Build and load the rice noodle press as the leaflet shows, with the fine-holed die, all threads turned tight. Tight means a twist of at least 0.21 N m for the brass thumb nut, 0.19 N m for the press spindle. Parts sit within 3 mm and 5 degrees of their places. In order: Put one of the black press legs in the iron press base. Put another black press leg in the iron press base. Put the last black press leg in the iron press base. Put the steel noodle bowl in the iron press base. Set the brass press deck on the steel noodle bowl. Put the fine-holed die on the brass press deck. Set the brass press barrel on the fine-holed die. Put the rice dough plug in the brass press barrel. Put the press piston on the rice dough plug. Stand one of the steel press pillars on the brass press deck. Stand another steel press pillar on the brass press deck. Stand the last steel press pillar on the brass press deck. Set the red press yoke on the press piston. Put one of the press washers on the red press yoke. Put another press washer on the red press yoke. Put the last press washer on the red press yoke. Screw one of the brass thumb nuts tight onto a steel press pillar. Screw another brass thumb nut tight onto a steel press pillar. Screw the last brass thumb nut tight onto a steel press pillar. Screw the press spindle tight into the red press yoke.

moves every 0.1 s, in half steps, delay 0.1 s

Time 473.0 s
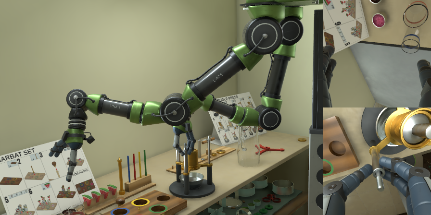C511 R517634669507600504581492559010t500485645i512512647m488511647e609605686 L404618594451587508551535421126t500575645i512426647m488426647e508572595

Rt500494500i500506500
Rt500496501m500505500
Rt500499500
Rt500501500
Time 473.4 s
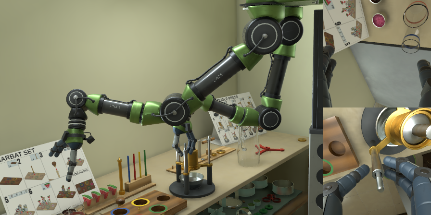C511 R517635669507600504581492559024t500479645i512519647m488519647e609605686 L404618594451587508551535421126t500575645i512426647m488426647e508572595

R502492500t500501500
R502478500
R502460500
R502440502
R506426515500506500500
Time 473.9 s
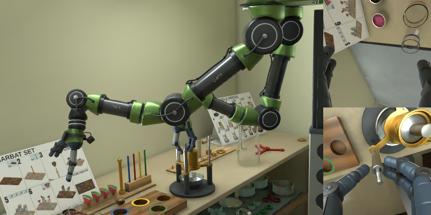C511 R517631669507600504581492559023t500479645i512519647m488519647e608605686 L404618594452587507551535421126t500575645i512426647m488426647e508572595

R511414541500518500500
R518424580500530500500
R526448622500542500500
R534480653502546500500
